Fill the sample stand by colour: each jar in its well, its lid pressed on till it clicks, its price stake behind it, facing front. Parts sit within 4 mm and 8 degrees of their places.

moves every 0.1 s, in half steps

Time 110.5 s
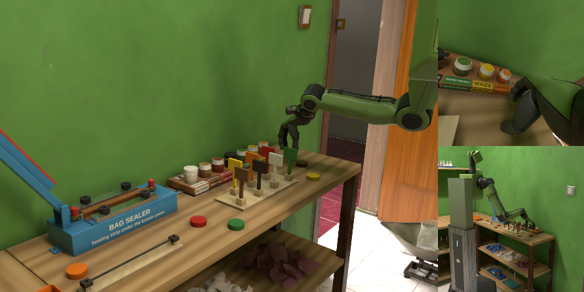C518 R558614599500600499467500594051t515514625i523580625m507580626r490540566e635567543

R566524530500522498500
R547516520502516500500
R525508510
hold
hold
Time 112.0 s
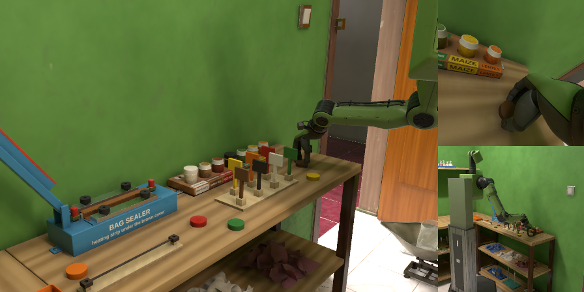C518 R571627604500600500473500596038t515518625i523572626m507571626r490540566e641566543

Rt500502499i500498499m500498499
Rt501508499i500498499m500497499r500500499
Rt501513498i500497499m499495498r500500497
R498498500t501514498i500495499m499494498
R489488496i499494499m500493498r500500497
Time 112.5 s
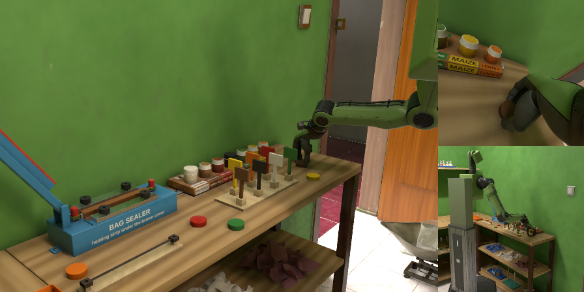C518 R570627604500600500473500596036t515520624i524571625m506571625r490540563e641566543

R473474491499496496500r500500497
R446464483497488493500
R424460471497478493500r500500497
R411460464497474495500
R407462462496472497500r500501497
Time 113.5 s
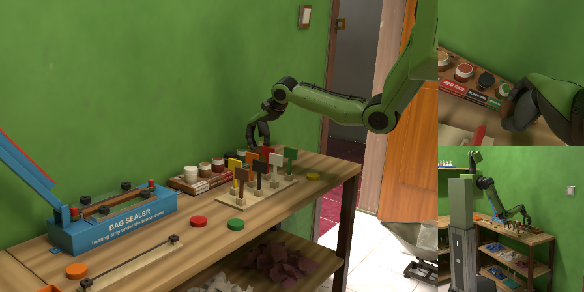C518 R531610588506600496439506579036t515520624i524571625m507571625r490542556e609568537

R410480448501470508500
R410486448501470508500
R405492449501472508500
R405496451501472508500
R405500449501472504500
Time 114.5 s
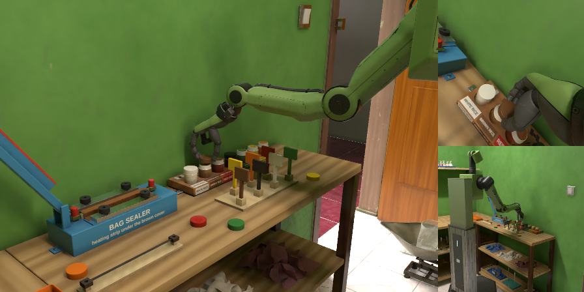C518 R488610562500600500408500539036t515520624i524571625m507571625r489542556e578558525

R495504493
R500500498500500500500
hold
R500502498
R500508500
R498514500t500509498i500496499m500496499r500501499
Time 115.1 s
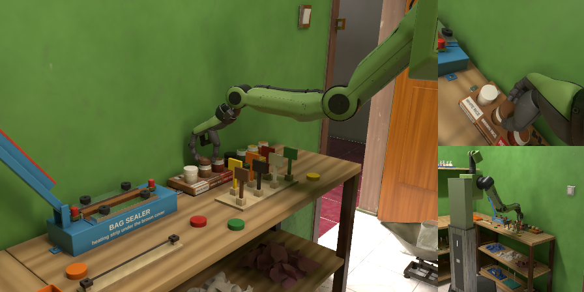C518 R488610562500600500408500539036t515520624i524571625m507571625r489542556e577558524

R498518502t500503500i500499500m500498500r500501500
R500516500t500499500i500501500m500501500r500499500
R500510500t500498500i500502500m500502500r500499501
Rt500497500i500504500m500503500
Rt500496500i500504500m500504500
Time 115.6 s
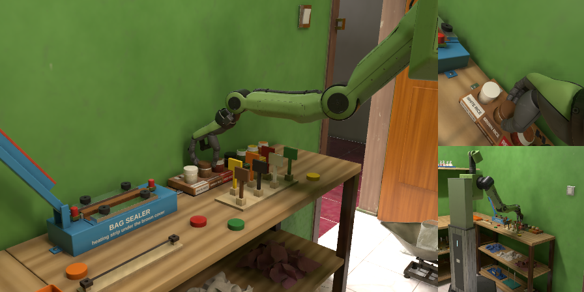C518 R488614562500600500408500539041t515517624i524573625m507573626r489542557e577557525

Rt500498500i500504500m500504500r500500501
R500496500t501500500r500499504
R502484498r501499505
R507472497t500501500r501499506
R522476492t500501500r500499505
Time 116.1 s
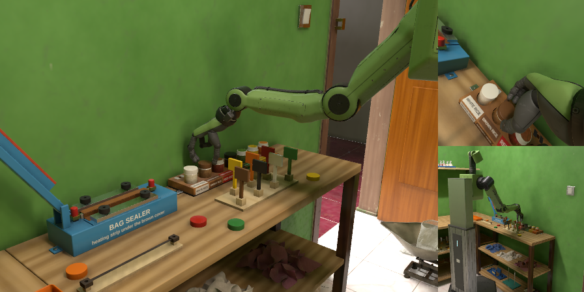C518 R488611562500600500408500539046t515516625i524577625m507577626r490541562e578558524

R533490485
R533506485r500500502
R522516490
R511524496
R504528499
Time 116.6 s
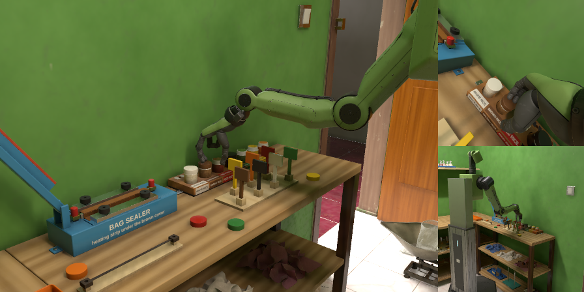C518 R494611559499600500408499539046t515516625i524577625m507577625r490540566e584563521

R504540499
R504546499
R507548497i500502501m500502501
Ri500503501m500504501
Ri500504502m500505502
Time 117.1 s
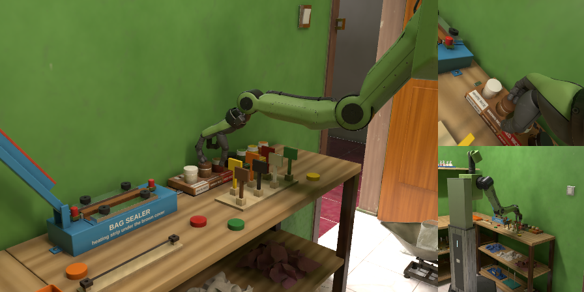C518 R493612559495600502408495540043t515516625i523574624m506574624r490540566e584563521

Ri501505502
R511544498i501506502m500506502
R508526499m500506502
R510506502t500498500i501508502m500508502
R518486511499502492500i501507501m500507502
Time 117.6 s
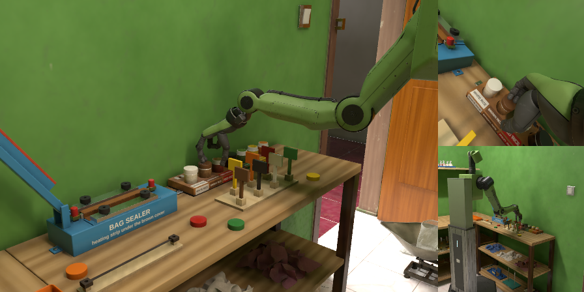C518 R494611559497600501408497540047t515516625i523578626m506579625r490540566e585564521

R533466522502506498500i501506500m500506501
R556448530505512505500i500500499m501500500
R580446530508514510500i500497499m500496499
R596456523508514510500i500496500
R601466513509514508500
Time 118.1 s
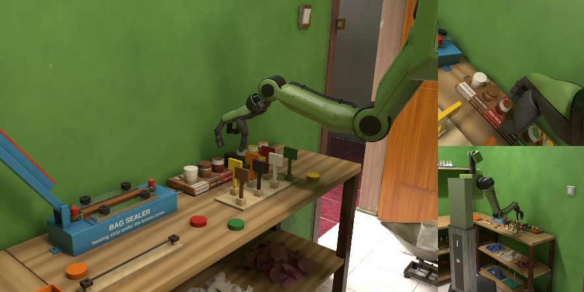C518 R508601565493600506412491547052t515514625i524581625m506581626r490540566e600571521

R603474502505514505500
R607480492503514505500
R607484490500516502500
R607486492498518498500
R606490496497520495500
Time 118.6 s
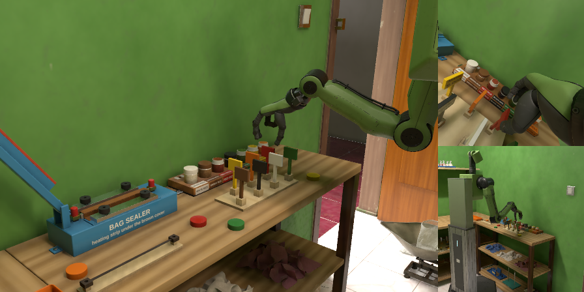C518 R538594564491599510421486559050t515514625i524579626m506580626r490540566e627576521

R606494498495520493500
R603508504495522491500
R598524511496522489500
R582550520495520491500
R566572530495518493500
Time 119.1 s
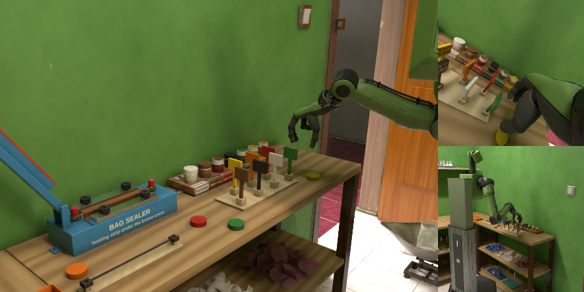C518 R563597565498600507431493572050t515514625i524579626m506580626r490540566e652570528

R551586535492520497500
R539586535492520501500
R525570529494518501500
R517548521496512501500
R508522512498508500500
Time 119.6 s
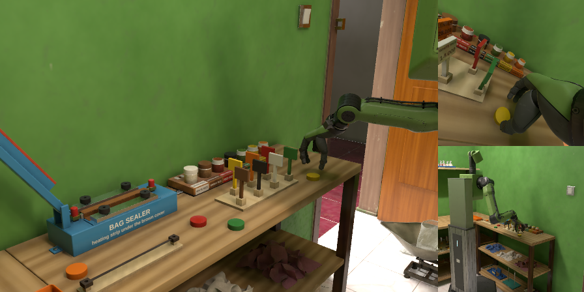C518 R574617573500600501444500583050t515514625i524579626m506580626r490540566e659567530

R505508505
R500500502500500500500
hold
R500500500
R500514500500496500500
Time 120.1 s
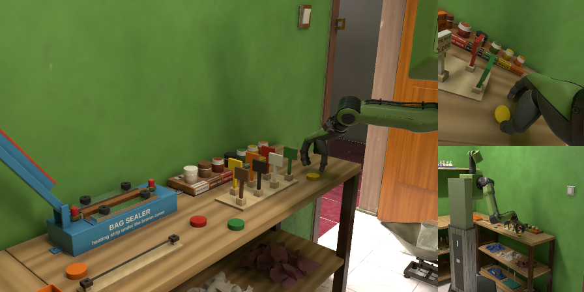C518 R574619574500600500446500584050t515514625i524579626m506580626r490540566e659567530

R500528500500494500500
R500532498500494500500
R500528500500494500500t500504500i500495500m500495500
R500524500i500494500
R498518500500498500500t500504500i500494500m500494500
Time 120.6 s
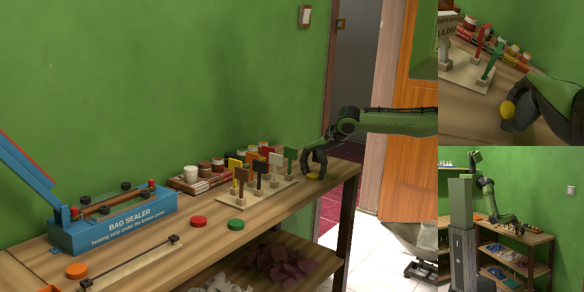C518 R575627574500600500442500581042t515517625i524574626m506575626r490540566e658568528

Rt500504500i500493500m500494500
R500502500t500504500i500493500m500494500
Rt500499500i500498500m500494500
Rt500505499i499497499m500499499
Rt501510498i499496498m500498498r500500498
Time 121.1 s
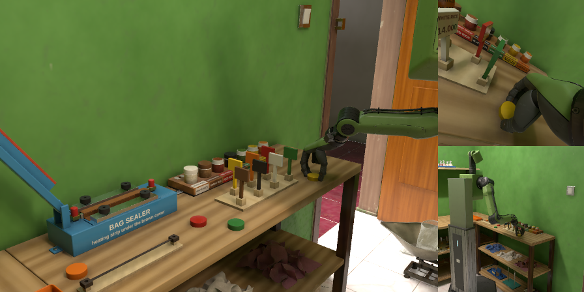C518 R574628574500600500442500581038t515518625i524570626m506571626r490540566e658568527

Rt501515497i499495498m500497498r500500497
R498498500t501513498i499494499m500495499
R491486505500502500500i499493499r500500497
R479474515502504500500r500500497
R456464531504504501500m500494498
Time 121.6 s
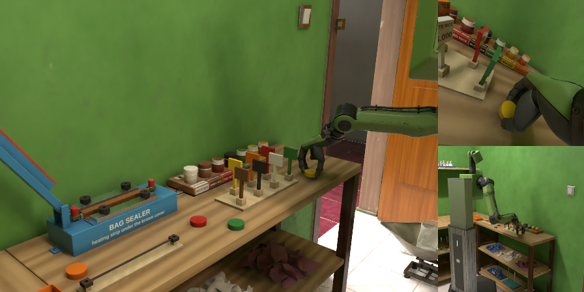C518 R572624576500600501443499582036t515519624i524570626m506571626r490540561e656568528

R436460544504504501500r500500497
R424458552504504501500
R422460553502504500500
R421462555502504500500r500501498
R423462558502504500500
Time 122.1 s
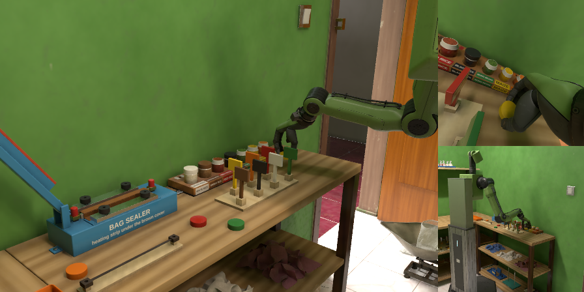C518 R551614590500600503446497584036t515519624i524570626m506571625r490541557e635571536

R423464560
R423468560500504500500r500501499
R423476558498502502500
R426488554498502502500
R444502543496502499500
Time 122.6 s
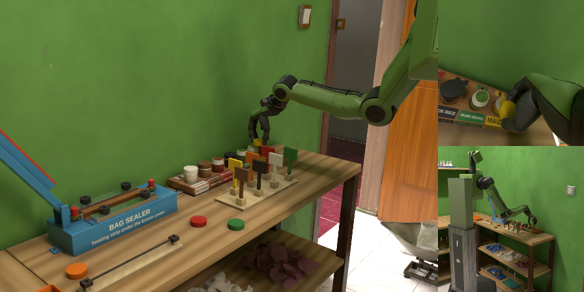C518 R531608605500600501448499585036t515519624i524570626m506571625r490542556e610565544

R462512530496500499500
R483510515
hold
hold
hold
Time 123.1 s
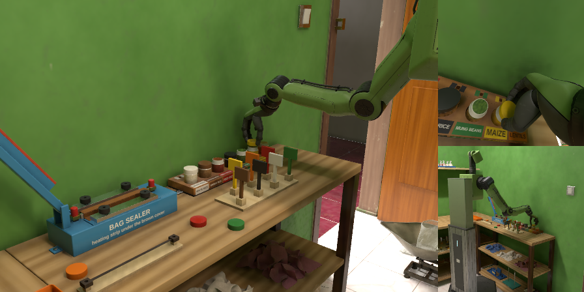C518 R528610607500600500448500585036t515519624i524570626m506571625r490542556e603562546

R500500500
R498504500
R498512502
R498518502t500506499i500497499m500498499
R498518500500498500500t500499500i500499500m500499500
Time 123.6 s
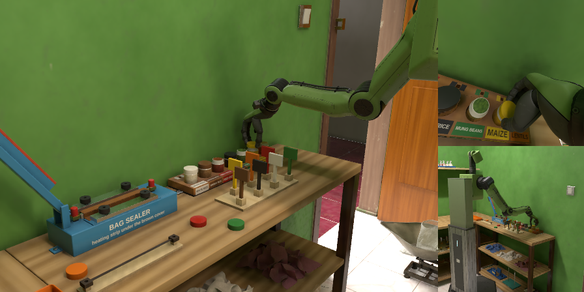C518 R527612608500600500448500585037t515519624i524570625m506571625r490542556e602561546

R500514500t500498500i500502500m500501500
Rt500498500i500503500m500503500
R500502500t500497500i500504500m500504500
Rt500497500i500504500m500504500
Rt500499500i500505500m500503500r500499502
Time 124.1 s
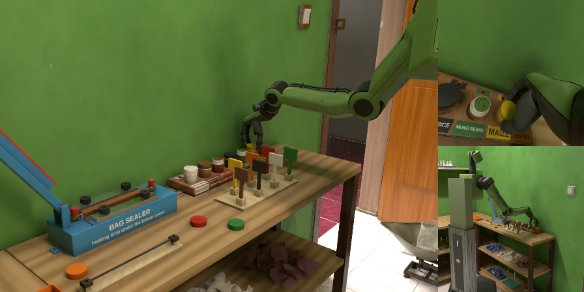C518 R527614608500600500447500585045t515515624i524574626m506575625r490542556e602561546

R500490498t500501500m500502500r500499505
R501476496500502500500i500502500r500498506
R508474489r500499506
R516482476t500501500r500499505
R522498469r500500503
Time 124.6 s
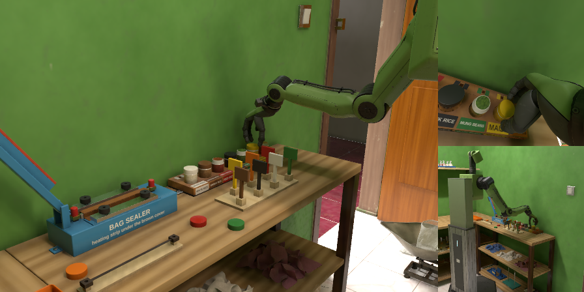C518 R530609604500600500448500585046t515516624i524578626m506577625r490540565e605563545

R519508473500498500500r500500502
R511518484
R503524492500496500500
R501532496
R503542496
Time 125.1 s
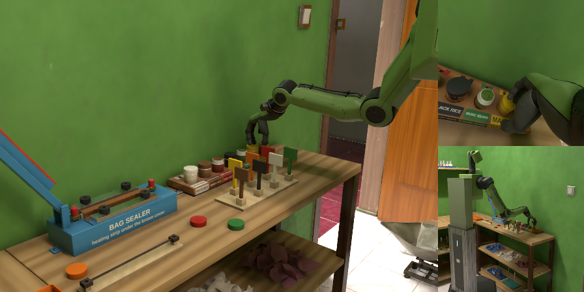C518 R531611602498600502446498584045t515516624i524577625m506576625r490540566e609565543

R503546496497498495500m501501501
Rm501502501
Ri500501501m501503502
Rm501504502
hold
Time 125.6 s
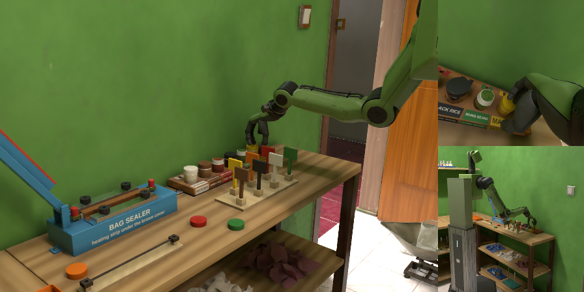C518 R531612602496600504445495583044t515516624i524576625m506575624r490540566e609565543

R505534495492502490500i500502501m501505502
R505514495492504490500m501506502
R503490494493504493500t500498500i500504501m501508502
R503464492497502495500i499503501m500507502
R504444490502500498500i499501500
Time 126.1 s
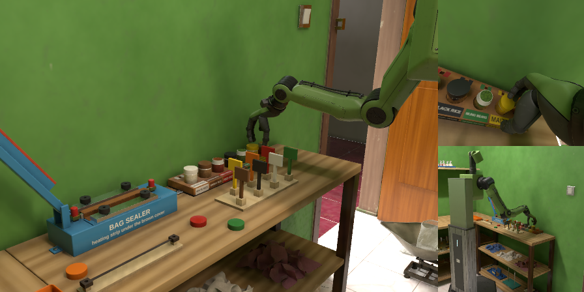C518 R532607601499600502447498585052t515515624i524581626m507583627r490540566e610566543

R508442487504498501500m499498499
R506462489504498501500i500499499m499496499
R501484496m500496499
hold
hold
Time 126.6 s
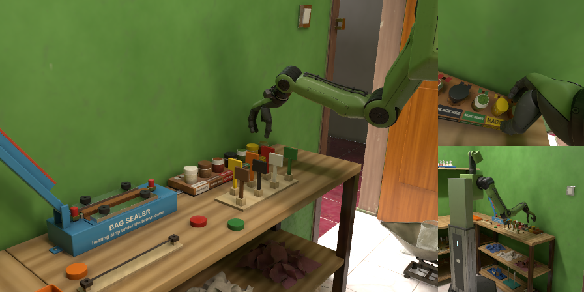C518 R533600600499600504446496584050t515514624i523580625m506579625r490540566e612566543

hold
R500500498 B500500502
B500500507
B500500515
B500500524
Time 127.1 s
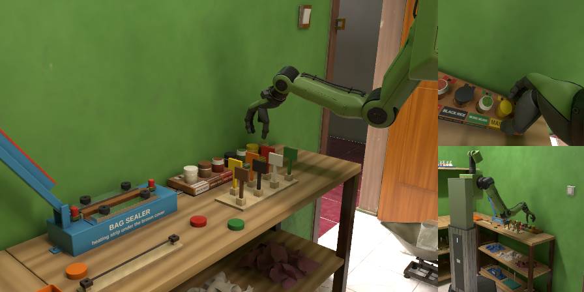C518 R529600597498600504444496583050t515514624i523580625m507579625r490540566e610566543

R498500498 B500500532
B500500540
R498500498 B500500546
B500500553
R498500500 B500500559
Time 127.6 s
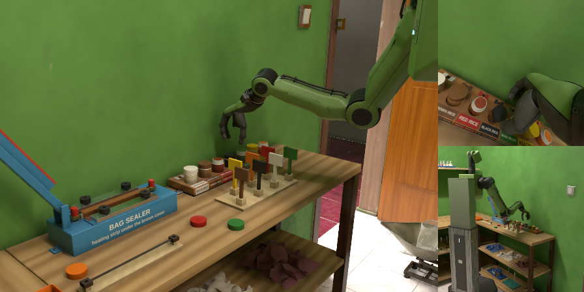C518 R507600579498600503431496572050t515514624i523580625m507579625r490540566e597566540

B500500565
B500500570
B500500575
R500500498 B500500578
B500500581
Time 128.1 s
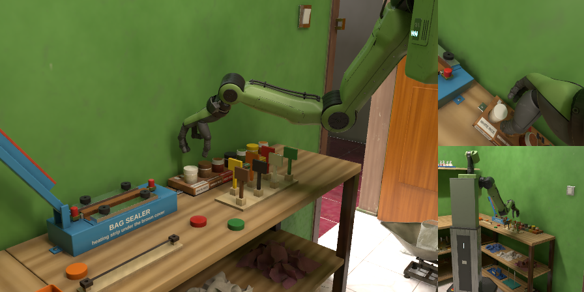C518 R479600544497600503414496551050t515514624i523580625m507579625r490540566e577566530

B500500583
B500500585
B500500585
B500500586
R500500498 B500500584
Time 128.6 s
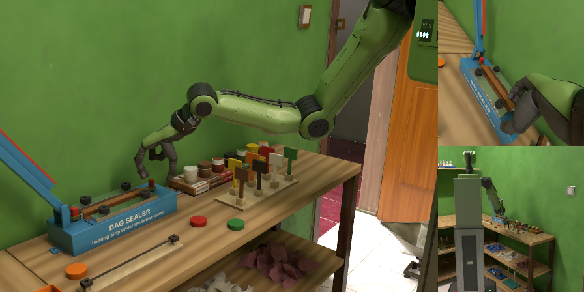C518 R459600495496600502402496522050t515514624i523580625m507579625r490540566e557566512

B500500583
B500500581
B500500577
B500500572
B500500567
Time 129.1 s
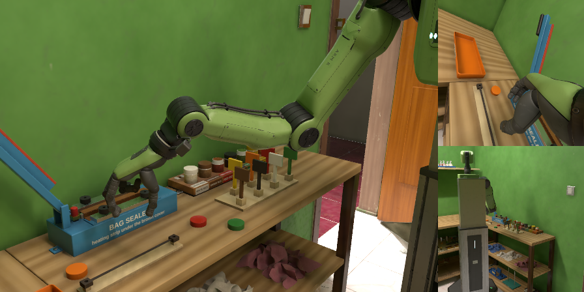C518 R455600447496600501400496493050t515514624i523580625m507579625r490540566e544566490

B500500563
R500500500 B500500557
B500500550
B500500543
R500498502 B500500535
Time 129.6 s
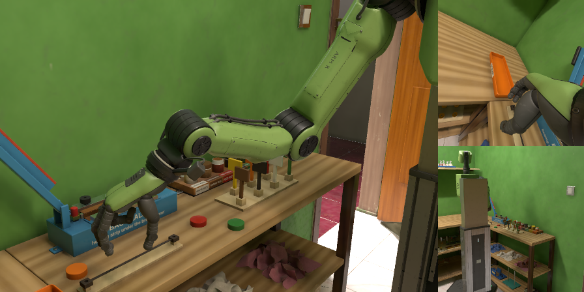C518 R460600415496600500403496475050t515514624i523580625m507579625r490540566e539566473

B500500528
B500500520
B500500512
R502502502 B502500504
B512500500
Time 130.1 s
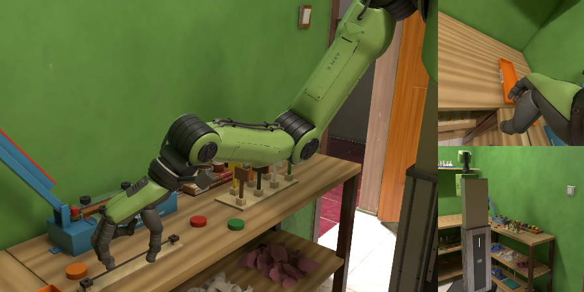C518 R463600407496600500405496470050t515514624i523580625m507579625r490540566e538566468

R500500500 B527500500
B542500500
B550500500
B552500500
B546500501
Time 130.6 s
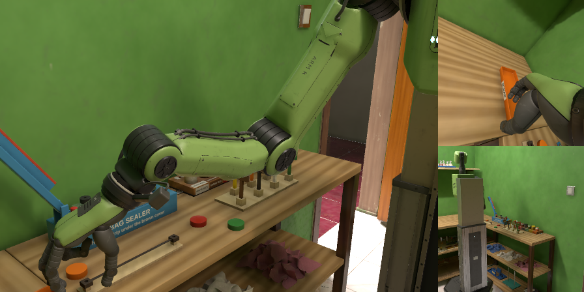C518 R446601389496600500405496470050t515514624i523580625m507579625r490540566e524566452

B535500501
B518500500
B504500494
B498500479
R503496507 B499500460
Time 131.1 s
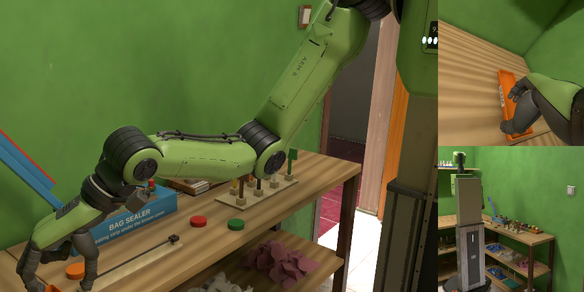C518 R441600390496600500404496473050t515514624i523580625m507579625r490540566e518566447

B500500445
R496504499 B500500437
B500500437
R502498502 B500500443
B500500455
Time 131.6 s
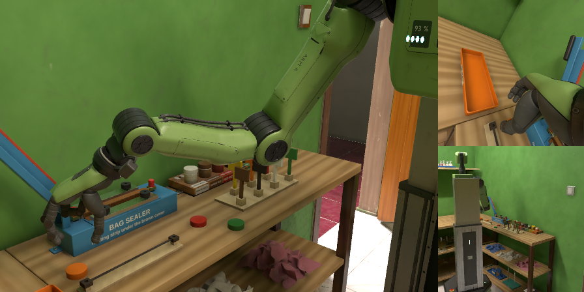C518 R435600427496600501400496495050t515514624i523580625m507579625r490540566e522566465

B500500470
R499500496
hold
hold
hold
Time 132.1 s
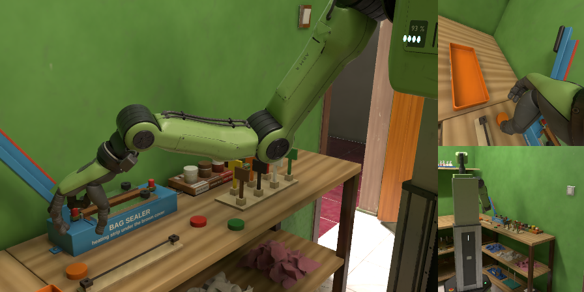C518 R435600432496600501400496498050t515514624i523580625m507579625r490540566e524566469

hold
R500500500
hold
hold
hold
R492518509500502498500
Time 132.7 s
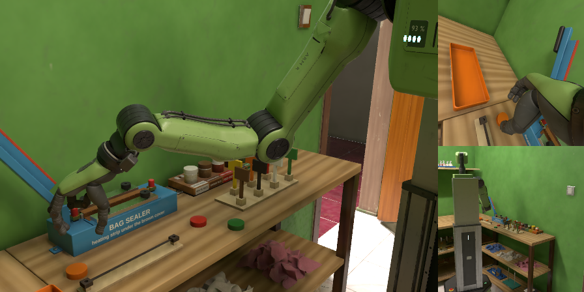C518 R434600432496600501400496498050t515514624i523580625m507579625r490540566e524566469

R483542517500506498500
R473566530499510496500
R468576535499512496500
R472566532499510496500
R482548523498506498500
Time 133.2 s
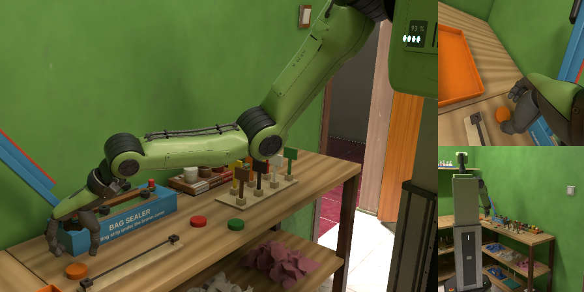C518 R428616439500600500400500506050t515514624i523580625m507579625r490540566e520564468

R489524514
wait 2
R502500500500500500500
R500500500
hold
R500506500
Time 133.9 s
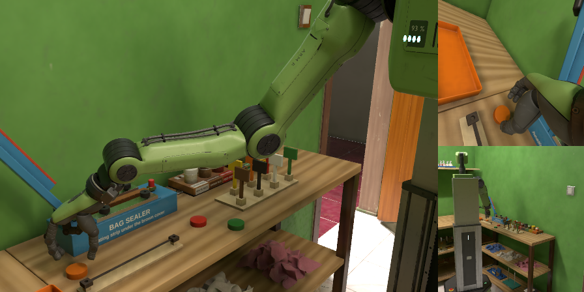C518 R427619440500600500400500507050t515514624i523580625m507579625r490540566e519563468

R500520500500498500500
R500530500500496500500
R500532500500496500500
R500528498t500505500i500495500m500495500
R500520498500498500500
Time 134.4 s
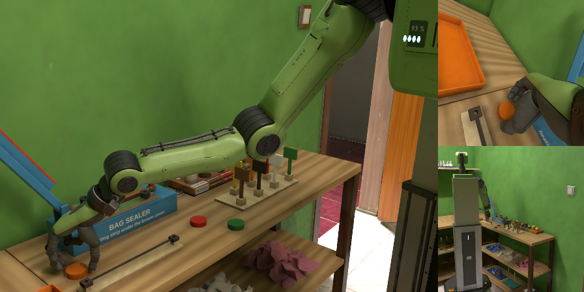C518 R427625441500600500400500505050t515514624i523580625m507579625r490540566e519563466

R500512500i500495500m500495500
Rt500504500i500495500m500495500
Rt500504500m500495500
Rt500499500i500496500m500499500
Rt500502499i500499500m500499499
